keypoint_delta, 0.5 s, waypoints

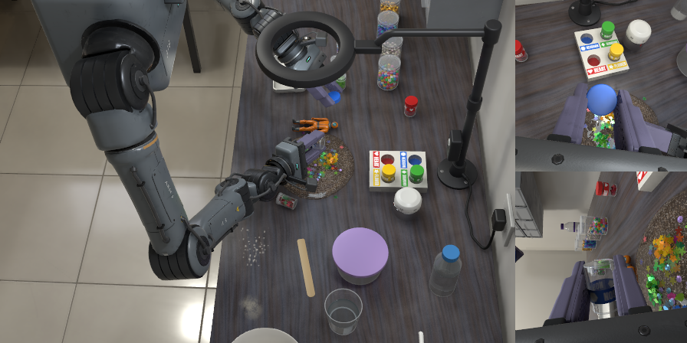R 35 1405 1082, 66 22 72, 7 93 -35, 28. L 70 1297 1132, 61 71 -35, -49 0 -87, 31. Base. Camera 1498, -6 81 58, 100 8 0

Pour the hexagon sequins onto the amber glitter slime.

R529478522516530476485470523 L488519498529484520499484466 B500500500
